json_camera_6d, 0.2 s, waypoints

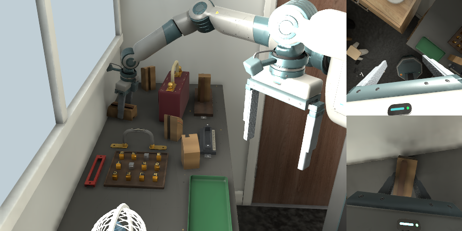R -216 -14 1687, -16 84 52, 35 -45 82, 55. L 210 65 792, 0 88 48, -63 -37 68, 128. Base. Camera 812, 0 -88 -48
{"right": {"position": [-0.216, -0.014, 1.687], "rotation": [-0.922, -0.317, 0.224, 0.353, -0.447, 0.822], "gripper": 0.055}, "left": {"position": [0.210, 0.065, 0.792], "rotation": [-0.778, 0.301, -0.552, -0.629, -0.370, 0.684], "gripper": 0.128}, "base": [0.000, 0.000, 0.000]}

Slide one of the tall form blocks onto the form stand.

{"right": {"position": [-0.216, -0.014, 1.687], "rotation": [-0.920, -0.323, 0.221, 0.353, -0.444, 0.824], "gripper": 0.045}, "left": {"position": [0.210, 0.065, 0.792], "rotation": [-0.778, 0.300, -0.553, -0.629, -0.369, 0.685], "gripper": 0.128}, "base": [0.000, 0.000, 0.001]}
